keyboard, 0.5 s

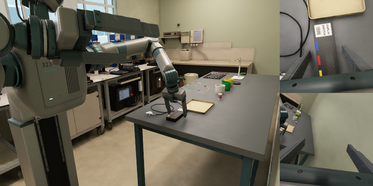R -12 13 420, 84 13 53, 53 -42 -73, 128. L 207 442 1046, 19 95 25, 80 0 -61, 95. Camera 465, -1 28 96, 100 5 0

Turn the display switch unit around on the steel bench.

L> d1 r1 s1 x64
